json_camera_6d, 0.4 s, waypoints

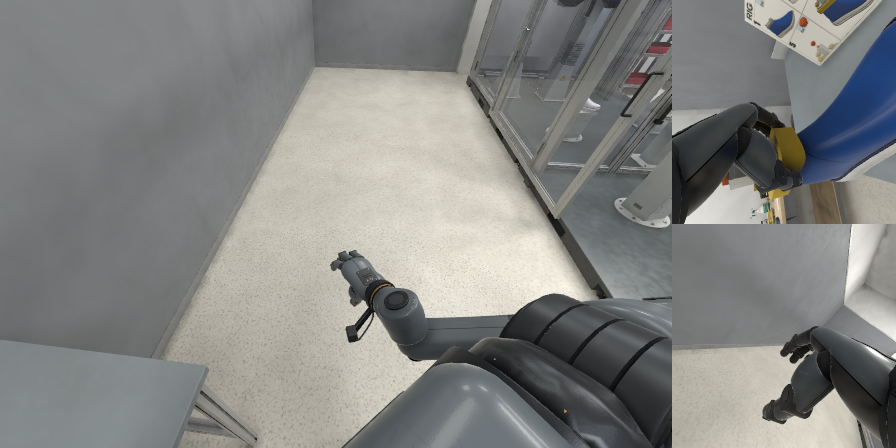R 24 144 694, -18 37 91, -39 -88 28, 76, tips 17 0 123, 28 93 125, 6 93 125, -17 93 121. L -490 619 81, 38 92 8, 84 -39 38, 51, tips 17 -10 124, 26 -78 125, 6 -78 125, -15 -78 121. Base. Head -36 45. Camera 728, 0 -71 -71
{"right": {"position": [0.024, 0.144, 0.694], "rotation": [-0.900, 0.307, -0.309, -0.395, -0.875, 0.280], "gripper": 0.076, "thumb": [0.017, 0.000, 0.123], "index": [0.028, 0.093, 0.125], "middle": [0.006, 0.093, 0.125], "ring": [-0.017, 0.093, 0.121]}, "left": {"position": [-0.490, 0.619, 0.081], "rotation": [-0.379, 0.075, 0.923, 0.842, -0.386, 0.377], "gripper": 0.051, "thumb": [0.017, -0.010, 0.124], "index": [0.026, -0.078, 0.125], "middle": [0.006, -0.078, 0.125], "ring": [-0.015, -0.078, 0.121]}, "base": [0.000, 0.000, 0.000], "head": [-0.628, 0.785]}

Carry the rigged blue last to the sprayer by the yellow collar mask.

{"right": {"position": [0.025, 0.144, 0.694], "rotation": [-0.896, 0.310, -0.317, -0.400, -0.873, 0.278], "gripper": 0.077, "thumb": [0.017, 0.000, 0.123], "index": [0.028, 0.094, 0.125], "middle": [0.006, 0.093, 0.125], "ring": [-0.016, 0.093, 0.121]}, "left": {"position": [-0.489, 0.615, 0.079], "rotation": [-0.382, 0.073, 0.921, 0.843, -0.381, 0.379], "gripper": 0.037, "thumb": [0.017, -0.052, 0.112], "index": [0.024, -0.054, 0.120], "middle": [0.006, -0.065, 0.122], "ring": [-0.015, -0.072, 0.120]}, "base": [0.000, 0.000, -0.228], "head": [-0.628, 0.785]}
